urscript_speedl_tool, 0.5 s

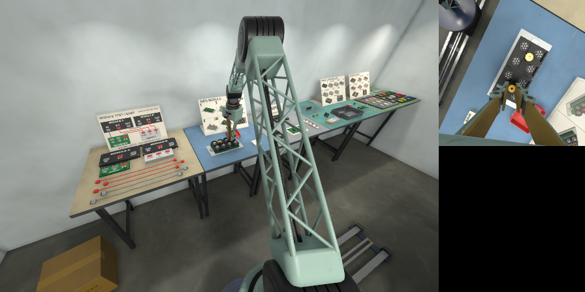R 87 660 952, 0 100 0, -71 0 71, 18. Camera 1594, 0 62 79, 100 0 0

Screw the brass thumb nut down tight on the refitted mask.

speedl(in_tool([0.000, 0.000, 0.001, 0.00, 0.00, 1.51]), a=5)
rq_move(255)
